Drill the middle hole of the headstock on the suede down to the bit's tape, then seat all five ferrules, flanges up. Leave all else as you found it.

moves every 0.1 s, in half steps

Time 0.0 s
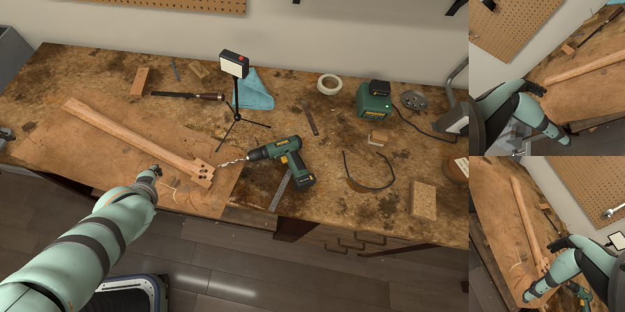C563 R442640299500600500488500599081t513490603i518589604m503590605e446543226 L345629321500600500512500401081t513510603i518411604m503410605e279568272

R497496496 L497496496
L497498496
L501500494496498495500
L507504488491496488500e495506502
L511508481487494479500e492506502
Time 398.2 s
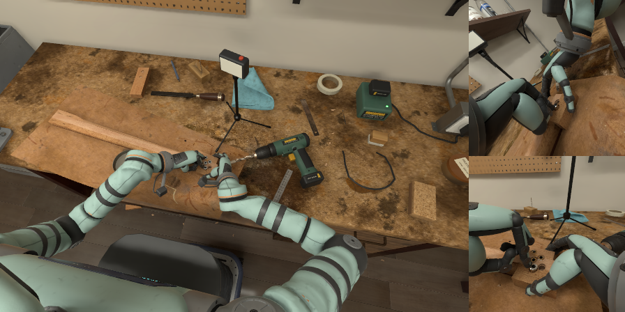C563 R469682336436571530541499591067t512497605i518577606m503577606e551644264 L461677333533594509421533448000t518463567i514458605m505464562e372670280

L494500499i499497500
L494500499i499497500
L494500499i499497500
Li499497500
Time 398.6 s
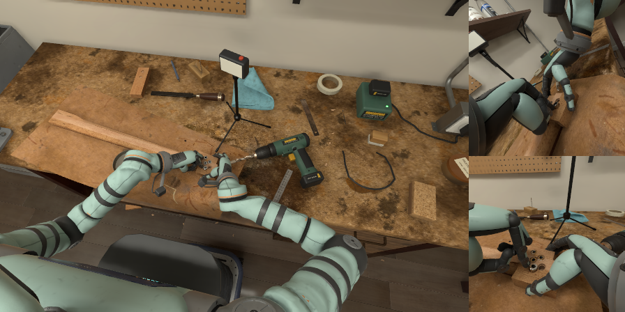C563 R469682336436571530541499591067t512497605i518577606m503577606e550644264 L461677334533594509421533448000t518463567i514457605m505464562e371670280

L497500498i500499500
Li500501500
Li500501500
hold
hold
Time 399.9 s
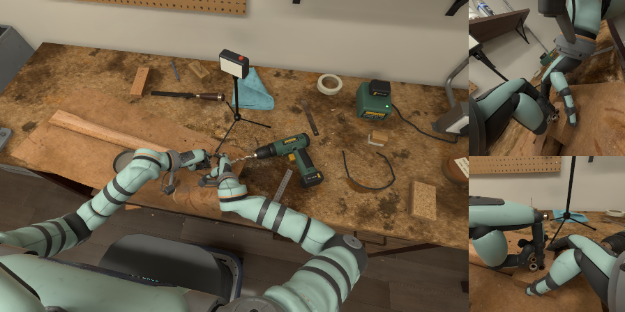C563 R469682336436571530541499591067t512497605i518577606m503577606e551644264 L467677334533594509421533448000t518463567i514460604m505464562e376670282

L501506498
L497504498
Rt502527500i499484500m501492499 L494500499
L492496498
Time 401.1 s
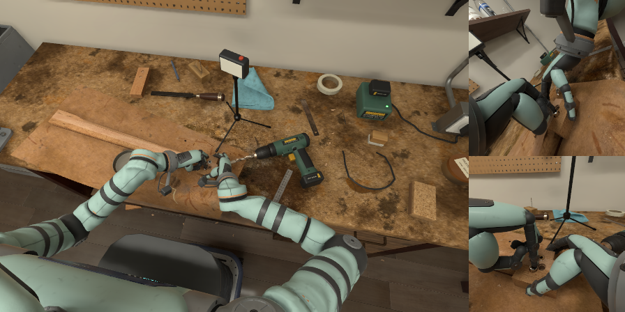C563 R469682336436571530541499591067t512498605i517577606m503577606e550644264 L465677334533594509421533448000t518463567i514460605m505464562e374670282

hold
hold
L505498498
L510498499
L509500500
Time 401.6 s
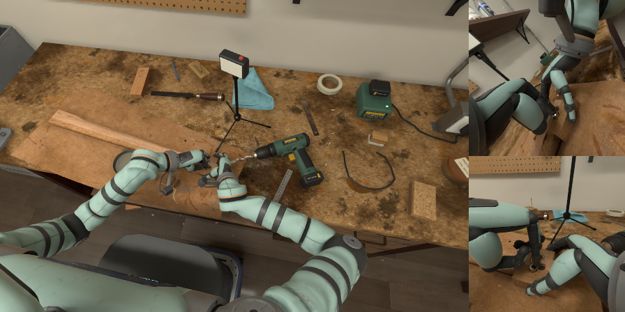C563 R469682336436571530541499591067t512498605i517577606m503577606e550644264 L466677334533594509421533448000t518463567i514460605m505464562e375670282

L509502500
L505504498
L501504498
L497502498
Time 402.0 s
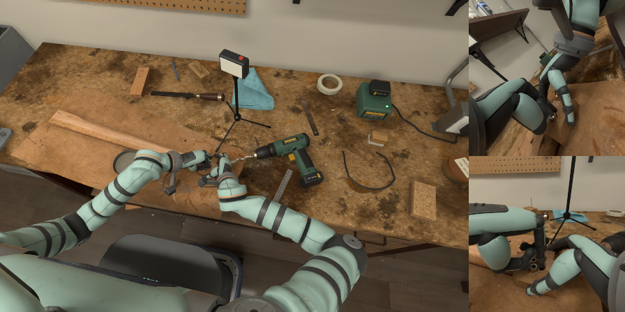C563 R469682336436571530541499591067t512498605i517577606m503577606e550644264 L467678334533594509421533448000t518463567i514460605m505464562e376670282

L492498498
L492496498
L493496496
L495496497
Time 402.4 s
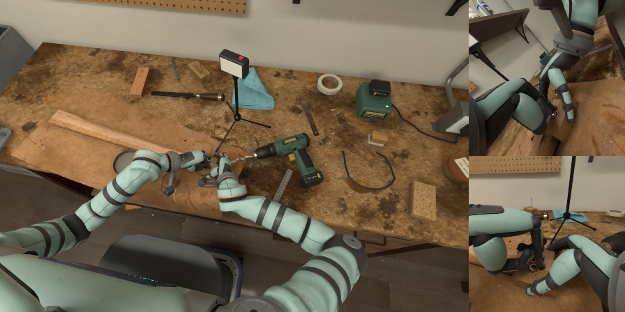C563 R469682336436571530541499591067t512498605i517577606m503577606e550644264 L466678334533594509421533448000t518463567i514459605m505464562e375670282

L494496499
L494496499
hold
Li501503499
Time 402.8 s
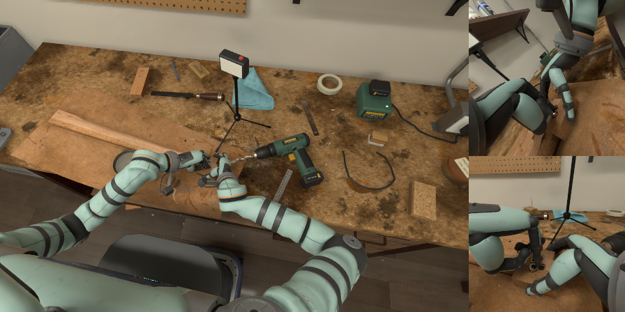C563 R469682336436571530541499591067t512497605i517577606m503577606e550644264 L466678334533594509421533448000t518463567i514458605m505464562e375670282

hold
Li500504499
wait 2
L498492499
L497490498i500502499
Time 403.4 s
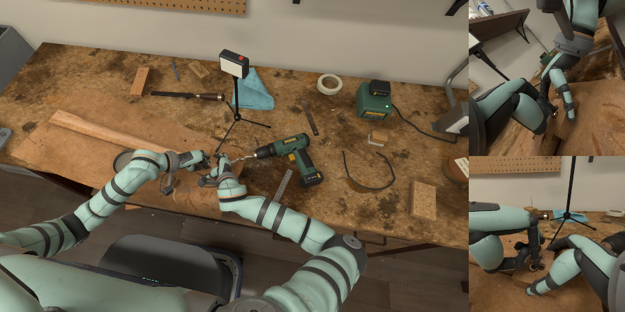C563 R469682336436571530541499591067t512498605i517577606m503577606e550644264 L466677334533594509421533448000t518463567i515461604m505464562e375670282

L493492496
L489496496
L490500497i499496501
L497502498
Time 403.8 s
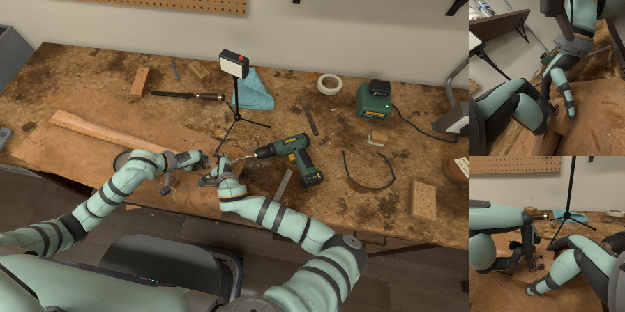C563 R469682336436571530541499591067t512498605i517577606m503577606e550644264 L464677334533594509421533448000t517464568i515463603m505464562e373670281

L500502500i499496502
L501500503i499496501
L498500503i500498501
L495500502
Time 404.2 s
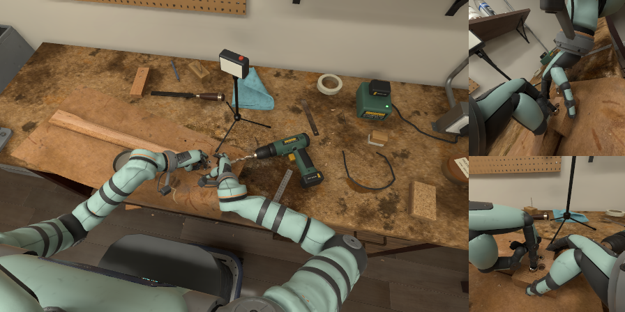C563 R469682336436571530541499591067t512498605i517577606m503577606e550644264 L464677334533594509421533448000t518463567i514459605m505464562e373670282

L491498500i500498501
L491498495i500501500
L495500493
L498500492i500503499
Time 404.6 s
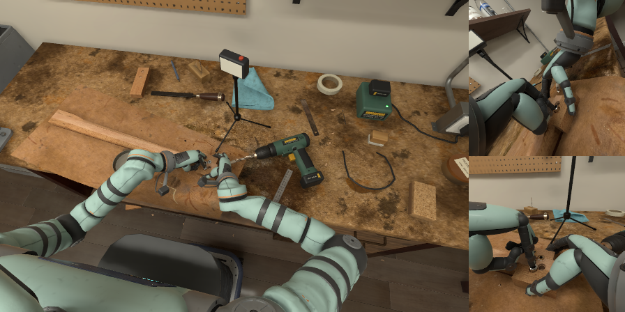C563 R469682336436571530541499591067t512498605i517577606m503577606e550644264 L463677334533594509421533448000t518463567i514457606m505464562e372670281

L500500491
L502500492i500504499
L505500496
Rt504527500i501484500m499492499 L506500497i501505498
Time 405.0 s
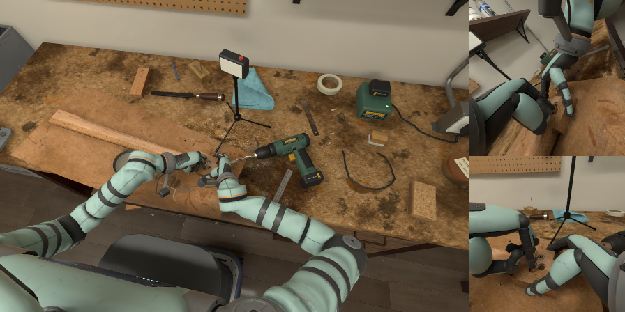C563 R469682336436571530541499591067t512498605i517577606m503577606e550644264 L463677333533594509421533448000t518463567i514457605m505464562e373670281

L505500498
L503500502
L498500503i500501500
L495500502i500499500
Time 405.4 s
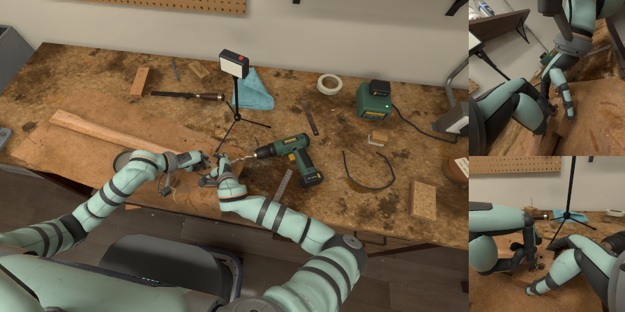C563 R469682336436571530541499591067t513497605i518577606m503577606e550644264 L464677334533594509421533448000t518463568i515462604m505464562e374670281

L494500499i500501500
L492500498i499500500
Li500501500
hold
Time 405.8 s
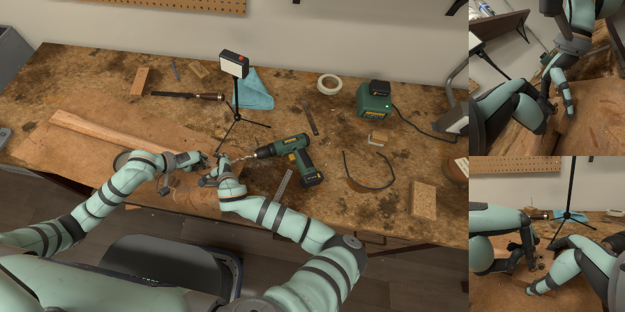C563 R469682336436571530541499591067t513498605i518577606m503577606e550644264 L463677333533594509421533448000t518463567i514460605m505464562e373670281

hold
Rt502527500
L496500500
hold
L494500499
